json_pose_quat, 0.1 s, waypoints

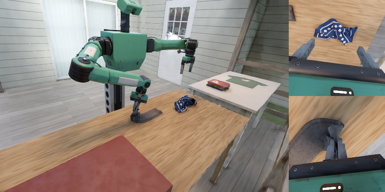R 433 -164 876, -12 -19 -97, -55 -80 23, 6. L 475 310 1091, -1 0 -100, 0 100 0, 110. Base. Camera 1084 -690 1391, -66 61 -44, 65 75 7
{"right": {"position": [0.433, -0.164, 0.876], "rotation": [0.109, 0.949, -0.293, -0.031], "gripper": 0.006}, "left": {"position": [0.475, 0.310, 1.091], "rotation": [0.003, -0.001, -1.000, 0.002], "gripper": 0.110}, "base": [0.000, 0.000, 0.000]}

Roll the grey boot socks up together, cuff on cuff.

{"right": {"position": [0.442, -0.140, 0.880], "rotation": [0.204, 0.964, -0.168, -0.031], "gripper": 0.004}, "left": {"position": [0.475, 0.311, 1.091], "rotation": [0.003, -0.001, -1.000, 0.003]}}
